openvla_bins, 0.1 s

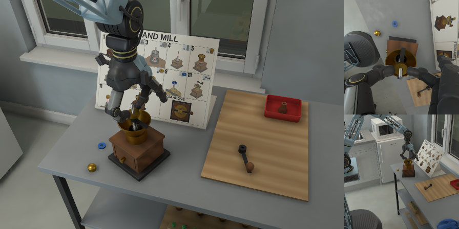R -109 -9 895, 3 75 66, 60 -54 59, 26, tips 0 -28 159, 30 99 175, 0 22 160, -30 99 175. Base. Camera 769, -3 -75 -66

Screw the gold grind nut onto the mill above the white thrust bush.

128 128 128 129 155 152 20 128 128 128 128 128 128 128 128 128 128 128 128 128 128 128
